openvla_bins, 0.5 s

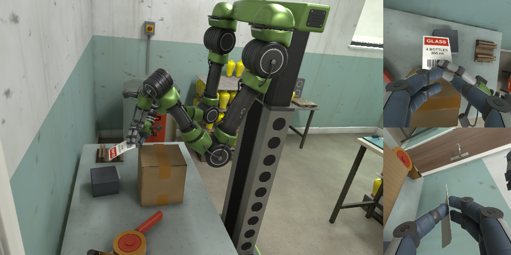R -239 64 1067, -28 51 -81, -15 -86 -49, 0, tips 0 -5 145, 12 9 146, -12 8 146. L -217 -23 1021, -43 74 53, -20 -64 74, 13, tips 0 15 146, 12 -15 147, -12 -15 147. Base. Camera 785, 11 -90 -41

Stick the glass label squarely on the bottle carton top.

207 119 157 124 133 141 1 128 128 128 128 128 128 128 128 128 148 163 134 133 127 140 25 128 128 128 128 128 128 128 128 128 128 128 128
